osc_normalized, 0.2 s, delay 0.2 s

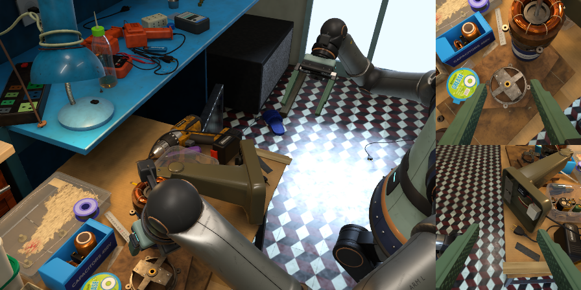R 399 -74 195, 9 81 -58, 99 -10 1, 80. L 530 436 181, 41 -28 -87, -56 -83 0, 60. Camera 255 772 741, 32 -71 -63, -91 -41 0

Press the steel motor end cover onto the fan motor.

[0.000, 0.000, 0.000, 0.000, 0.000, 0.000, -1.00, -0.001, 0.011, -0.110, 0.009, 0.017, -0.005, -0.50]
